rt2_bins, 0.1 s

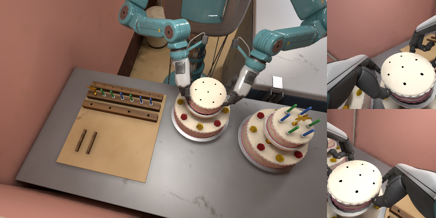R 539 10 214, -3 31 -95, 100 4 -2, 28, tips 13 17 124, 15 77 125, 6 44 73. L 536 144 215, 0 -33 -94, -100 -4 1, 31, tips 12 -15 124, 14 -78 126, 6 -44 73. Base. Camera 948 3 842, -44 -10 -89, -22 98 0

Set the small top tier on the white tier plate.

0 128 128 127 128 128 128 182 128 128 128 128 128 128 128 128 128 128 128 127 128 128 128 181 128 128 128 128 128 128 128 128 128 128 128 128
